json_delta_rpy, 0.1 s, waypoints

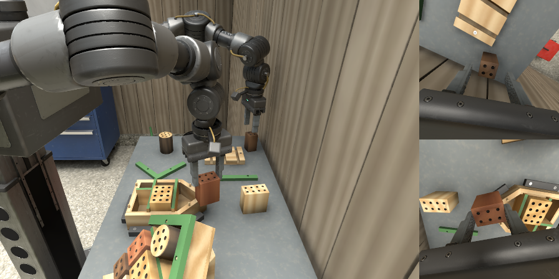R 527 -89 994, 1 0 -100, -86 -51 -1, 54. L 647 308 960, 0 0 -100, -41 91 0, 63. Base. Camera 590 -610 1392, -10 87 -48, 99 12 1

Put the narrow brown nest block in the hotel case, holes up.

{"right": {"position": {"x": -63.8, "y": 28.5, "z": 21.8}, "rotation": {"roll": 0.3, "pitch": 0.6, "yaw": -10.5}, "grip": 0.40}, "left": {"position": {"x": 0.4, "y": 0.4, "z": -0.6}, "rotation": {"roll": 0.2, "pitch": -0.2, "yaw": -0.3}}, "base": {"forward": 0.5, "left": 0.0, "turn_left": 0.0}}
